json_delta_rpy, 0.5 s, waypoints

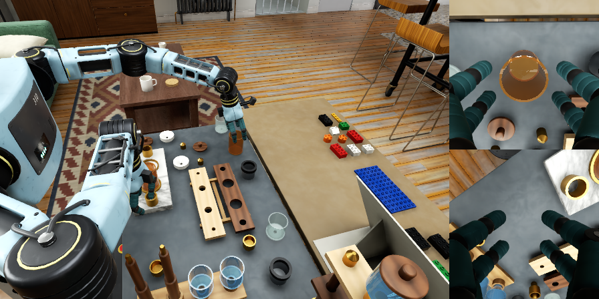R 314 -120 150, 0 0 -100, 50 87 0, 35, tips 19 -26 131, 19 25 131, -19 26 131, -19 -25 131. L 664 170 99, 21 0 -98, 0 -100 0, 64, tips 19 40 131, 19 -40 131, -19 -40 131, -19 40 131. Base. Camera 408 -603 731, 20 72 -67, 97 -25 2

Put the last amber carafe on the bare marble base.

{"right": {"position": {"x": -0.3, "y": -0.6, "z": 0.5}, "rotation": {"roll": -0.4, "pitch": 0.1, "yaw": 0.1}, "thumb": {"thumb_x": 0.0, "thumb_y": 0.7, "thumb_z": -0.8}, "index": {"index_x": 0.0, "index_y": 0.2, "index_z": -0.1}, "middle": {"middle_x": 0.0, "middle_y": -0.2, "middle_z": -0.5}, "ring": {"ring_x": 0.0, "ring_y": -0.2, "ring_z": -0.2}}, "left": {"position": {"x": 0.0, "y": 0.0, "z": -26.0}, "grip": 0.34, "thumb": {"thumb_x": 0.0, "thumb_y": -9.5, "thumb_z": -1.1}, "index": {"index_x": 0.0, "index_y": 11.5, "index_z": -1.0}, "middle": {"middle_x": 0.0, "middle_y": 11.5, "middle_z": -1.0}, "ring": {"ring_x": 0.0, "ring_y": -11.5, "ring_z": -1.0}}, "base": {"forward": 0.2, "left": -0.3, "turn_left": 0.0}}
